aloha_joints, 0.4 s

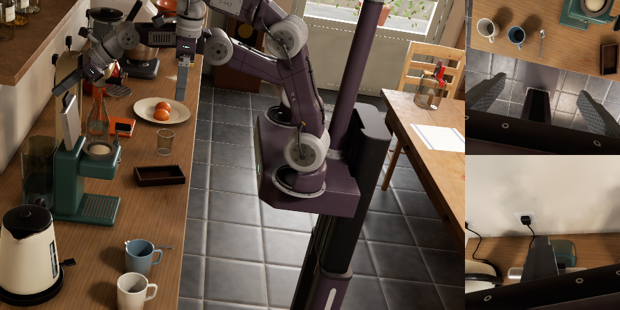R joints -11 60 35 0 40 0, 754 -49 412, 70 14 -70, 20 -98 0, 0. L joints -19 16 67 0 97 19, 403 73 534, 0 0 -100, 0 -100 0, 110. Torso joints 902. Camera 378 1470 1148, -9 -86 -49, -99 1 16
[-0.327, 0.281, 1.175, -0.001, 1.684, 0.327, 1.00, -0.197, 1.045, 0.608, 0.005, 0.691, -0.007, 0.00, 0.902]

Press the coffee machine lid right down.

[-0.326, 0.285, 1.170, 0.000, 1.686, 0.326, 1.00, -0.198, 1.039, 0.662, 0.003, 0.627, -0.006, 0.00, 0.902]
